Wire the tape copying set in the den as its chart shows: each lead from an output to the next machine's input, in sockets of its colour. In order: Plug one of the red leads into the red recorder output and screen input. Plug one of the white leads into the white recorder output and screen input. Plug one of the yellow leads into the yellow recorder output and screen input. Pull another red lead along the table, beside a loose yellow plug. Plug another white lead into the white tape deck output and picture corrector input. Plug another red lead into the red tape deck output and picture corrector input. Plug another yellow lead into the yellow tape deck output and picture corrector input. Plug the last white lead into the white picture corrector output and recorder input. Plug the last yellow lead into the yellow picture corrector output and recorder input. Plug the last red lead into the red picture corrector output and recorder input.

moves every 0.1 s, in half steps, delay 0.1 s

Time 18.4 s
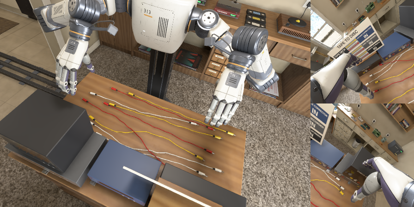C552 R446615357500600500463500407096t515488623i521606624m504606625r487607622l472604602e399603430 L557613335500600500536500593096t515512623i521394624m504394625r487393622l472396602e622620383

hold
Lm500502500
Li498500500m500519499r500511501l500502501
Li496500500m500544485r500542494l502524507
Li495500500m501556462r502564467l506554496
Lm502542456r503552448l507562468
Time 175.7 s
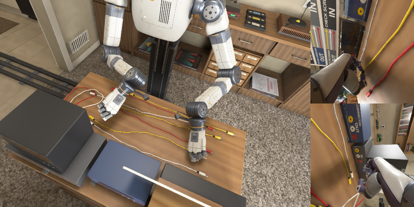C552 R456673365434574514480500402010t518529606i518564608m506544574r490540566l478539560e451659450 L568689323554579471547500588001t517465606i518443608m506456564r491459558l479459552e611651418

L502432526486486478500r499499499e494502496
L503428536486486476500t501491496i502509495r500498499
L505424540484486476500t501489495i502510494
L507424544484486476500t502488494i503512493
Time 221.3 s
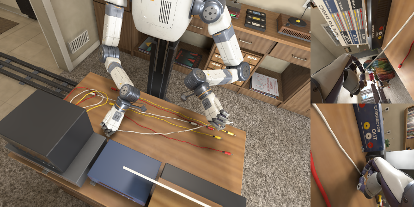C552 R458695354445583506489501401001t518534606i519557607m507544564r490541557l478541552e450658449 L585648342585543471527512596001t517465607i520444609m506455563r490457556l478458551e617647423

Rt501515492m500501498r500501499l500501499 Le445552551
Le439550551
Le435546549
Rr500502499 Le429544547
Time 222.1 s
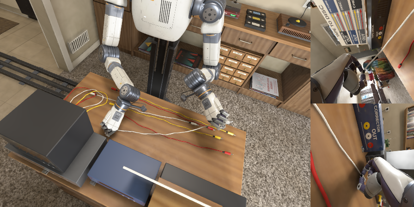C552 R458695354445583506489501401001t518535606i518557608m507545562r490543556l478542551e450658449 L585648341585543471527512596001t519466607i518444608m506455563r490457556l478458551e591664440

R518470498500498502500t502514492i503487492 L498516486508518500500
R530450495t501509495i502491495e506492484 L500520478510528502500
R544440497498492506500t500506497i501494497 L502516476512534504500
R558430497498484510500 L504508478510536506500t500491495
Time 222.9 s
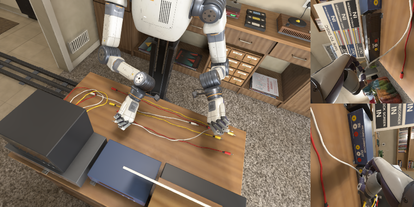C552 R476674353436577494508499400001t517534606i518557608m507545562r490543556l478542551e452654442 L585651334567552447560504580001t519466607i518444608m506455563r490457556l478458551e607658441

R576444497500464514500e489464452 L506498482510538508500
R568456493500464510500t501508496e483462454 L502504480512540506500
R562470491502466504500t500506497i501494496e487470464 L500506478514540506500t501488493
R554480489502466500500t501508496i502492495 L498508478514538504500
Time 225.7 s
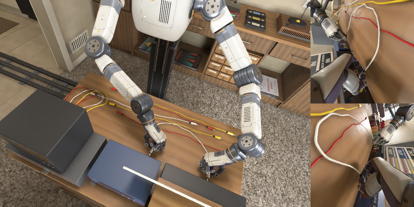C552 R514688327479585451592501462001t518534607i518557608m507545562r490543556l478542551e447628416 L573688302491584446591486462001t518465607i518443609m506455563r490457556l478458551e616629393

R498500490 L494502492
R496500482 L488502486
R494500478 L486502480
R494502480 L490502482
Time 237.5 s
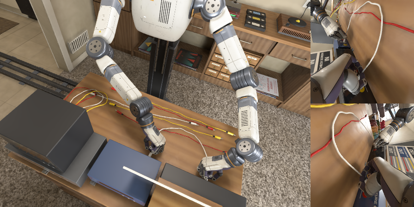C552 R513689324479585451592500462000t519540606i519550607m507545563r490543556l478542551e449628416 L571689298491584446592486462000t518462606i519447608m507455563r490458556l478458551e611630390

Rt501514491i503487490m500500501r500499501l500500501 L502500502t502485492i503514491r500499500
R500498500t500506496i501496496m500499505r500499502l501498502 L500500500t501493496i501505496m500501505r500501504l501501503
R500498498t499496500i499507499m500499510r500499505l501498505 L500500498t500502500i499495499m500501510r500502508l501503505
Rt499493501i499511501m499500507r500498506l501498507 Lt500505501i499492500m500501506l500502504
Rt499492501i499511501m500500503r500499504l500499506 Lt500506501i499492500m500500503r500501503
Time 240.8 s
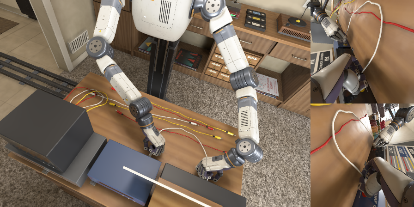C552 R513689323479585451592500462000t518536607i519554609m506544574r490540566l478539559e449627415 L571689298491584446592486462004t517467607i518439608m506457574r490460566l479461559e611630390

Rt501510494i502490493m500500497r500500497l501500497
Rt501508496i502493495
Rm500500497r500500497
Rt501507497i501493497m500500497r500500497l501501497
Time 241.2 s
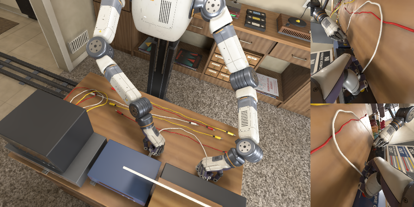C552 R513689323479585451592500462000t518537605i520552607m506544572r490540564l479539557e449627415 L571689298491584446592486462004t517467607i518439608m506457574r490460566l479461559e611630390

Rm500500497
Rm500500497r500500497
Rm500500497r500500497l500500498
Rm500500497l500500498
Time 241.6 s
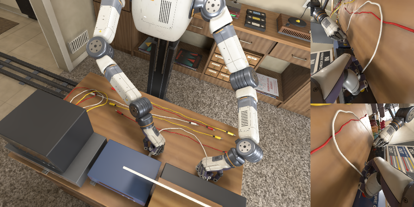C552 R513689323479585451592500462000t518537606i519552607m507544567r490540560l479540554e449627415 L571689298491584446592486462004t517467607i518439608m506457574r490460566l479461559e611630390

R498500498m500500497r500501497l500500498
R496500494m500500497l500501498
R496500488
R494500486t501509496i502492496m500501498r500501499
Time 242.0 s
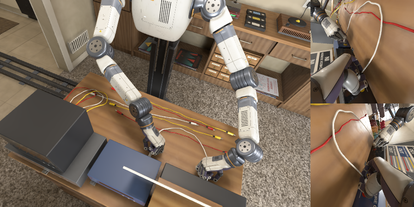C552 R513689323480585451593500462000t518537606i519552607m507544564r490541557l479541551e450627415 L571689298491584446592486462004t517467607i518439608m506457574r490460566l479461559e611630390

R492500484t501511495i502491495l500501500
R490500484t501512494i502489494r499502499
R490500484t501514493i502488492l500501500
Rt501515492i503487492
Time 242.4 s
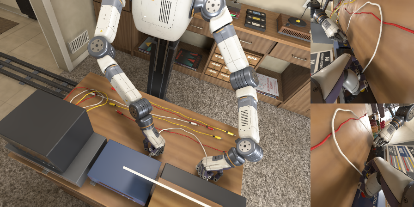C552 R513689322480585451593500462000t518537605i519551606m507545563r490542556l478542551e451626414 L571689298491584446592486462004t517467607i518439608m506457574r490460566l479461559e611630390

Rt501517491i503486491
hold
hold
R496498496
R498500500
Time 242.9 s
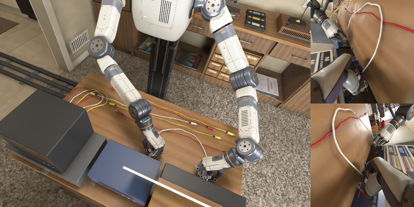C552 R512689321479585451593500462000t518538605i520551606m507545563r490542556l478542551e451626414 L571689298491584446592486462004t517467607i518439608m506457574r490460566l479461559e611630390

R500500504
R500500506e492496498
hold
Rt501512494i502489494r500501499
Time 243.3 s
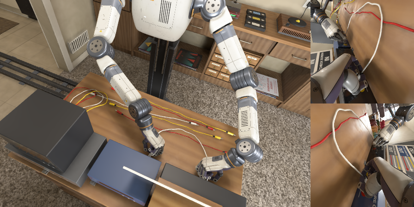C552 R512689322479585451592501462000t518538605i519552607m507545563r490542556l478542551e450626414 L570689298491584446591486462004t517467607i518439608m506457574r490460566l479461559e611630390

Rt500508496i501493496m500501499l500500499
Ri502491495
Rt501511494i502490494
Rt502513493i503488492m500500501
Rt501511494i502490494r500500501l500500501
R500498498t501505497i501497497m500499504r500498504l501498503
Rt500498500i499506500m500499506r500497508l501497505
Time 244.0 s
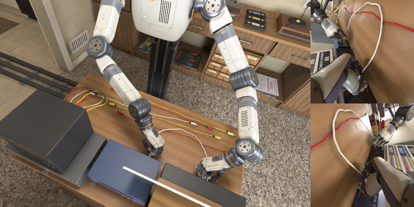C552 R512689322479585451592500462000t518538606i519552608m507546563r490543556l478542551e450626414 L571689298491584446592486462004t517467607i518439608m506457574r490460566l479461559e611630390

Rt500495501i499509500m500499508r500498505l501498508
Ri498509500
Rt500496501m500501504r500500502
Rt500499500i500501500m500500502
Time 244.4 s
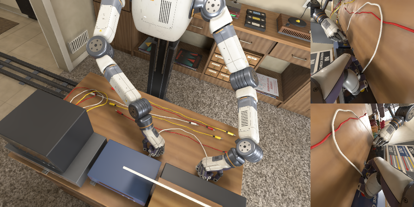C552 R512689322480585451593500462004t518533607i518561607m507544571r490541562l479539559e450626414 L571689298491584446592486462004t517467607i518439608m506457574r490460566l479461559e611630390

R500498502t500496500i500503501m500500502r500500502 L500498502t500504500i499497500
R504482516r500500502 L506482516
R507464532500504500500t500497500r500500502 L515464530500496500500
R499454548500516500500m500499501r500500502 L525456540500482502500i500499500
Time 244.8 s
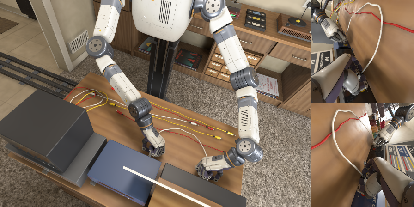C552 R512688323479585451592500462009t518530607i518564608m507544573r490540564l478540559e449626414 L571688299491584446592486462008t517470606i518437608m506457574r490460566l479461559e612630390

R483458554502530502500 L529464539498468504500e573476555
R469466553502538502500 L529474533498460504500
R463472547500542502500 L526482526498458504500
R461480543500542502500 L526488522498458504500
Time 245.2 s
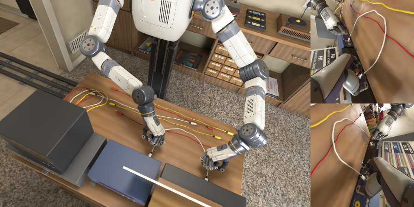C552 R509679334470585456583501445010t518529607i518565608m507543574r490540566l479540559e439631420 L577681307501583444598487483009t517471607i518436608m506457574r490460566l479461559e628625402

R461484543502544502500 L526490522498458504500
R463488545502544502500 L526492524496458504500
R463490545502542502500 L526494522496458504500
R463494543502542504500 L526496522498458504500
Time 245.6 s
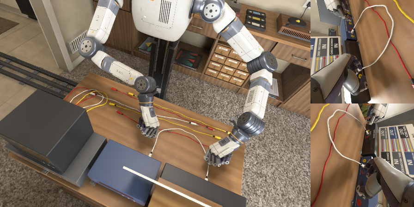C552 R502676341460585466567501426010t518529607i518565608m507543574r490540566l479540559e438634424 L582679310513582445599489508009t517471607i518436608m506457574r490460566l479461559e634620408

R461498543502542504500 L526496522498456504500
R463502543502542502500 L524500522498458504500
R463506543502540502500e502516514 L524502522496458504500
R463508543502542504500 L524504522498456504500
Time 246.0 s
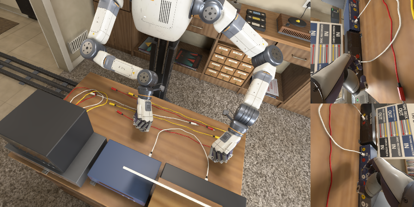C552 R493676351451585480541502409010t518529607i518565608m507543574r490540566l479540559e437639429 L588678315528582450592492538009t517471607i518436608m506457574r490460566l479461559e639617415

R463512543502542504500 L526506522498456502500
R465516543502542502500 L526508520498456502500
R463520543502542502500 L528510521496456502500e473568547
R463522543502542502500 L526510522496456504500e467568545
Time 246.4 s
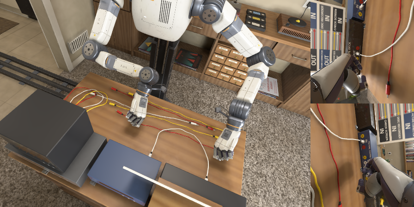C552 R486678360446584495514503401010t518529607i518565608m507543574r490540566l479540559e439643432 L593679320539582458577495563009t517471607i518436608m506457574r490460566l479461559e636628423

R461524545502542504500 L528512523498456502500e465564541
R463524545502542504500 L526510522498458502500
R463524543502542502500 L526512522498458502500
R465516541502540502500 L524508520498458502500
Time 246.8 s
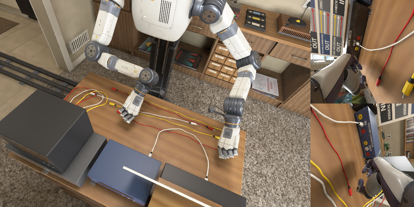C552 R478682369446584511486504401010t518529607i518565608m507543574r490540566l479540559e440648437 L599681324548583470556498583009t517471607i518436608m506457574r490460566l479461559e629639431

R465510539502536502500 L522506520498460502500
R473504531502530502500 L518502516498468502500
R480502522502522502500 L512500512498478500500
R490500512500512502500 L508500506498488500500
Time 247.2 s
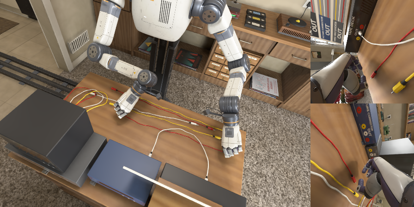C552 R472684377450583524463505407010t518529607i518565608m507543574r490540566l479540559e441650440 L604682328552583481534500594009t517471607i518436608m506457574r490460566l479461559e624645434

L502502502
hold
hold
hold
